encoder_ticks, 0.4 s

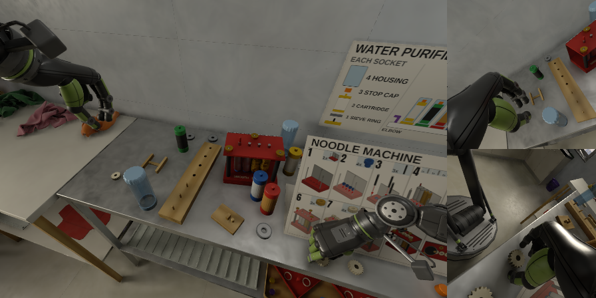R joints 74 79 -105 118 112 -49 -79, 285 -259 835, 0 0 -100, -16 99 0, 30, tips 15 15 125, 15 77 125, 6 43 75, -10 40 66, -21 39 60. L joints 117 68 -82 119 90 -86 42, 423 260 1180, 1 -1 -100, -99 17 -1, 12, tips 15 -33 124, 23 -60 125, 7 -61 125, -10 -41 66, -22 -39 60. Torso joints 429. Base. Head 1 43. Camera 103 2 1403, 73 1 -69, 2 -100 0
2887,2952,854,3394,3328,1485,1149,30,15,15,125,15,77,125,6,43,75,-10,40,66,-21,39,60,3378,2824,1115,3398,3073,1074,2531,12,15,-33,124,23,-60,125,7,-61,125,-10,-41,66,-22,-39,60,429,0,0,2048,2061,2540

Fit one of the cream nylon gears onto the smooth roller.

2887,2959,855,3396,3328,1482,1145,11,15,28,125,14,66,126,6,44,75,-10,40,67,-21,39,60,3378,2824,1115,3398,3074,1074,2531,12,15,-33,124,23,-60,125,7,-61,125,-10,-41,66,-21,-39,60,428,0,0,2048,2061,2540
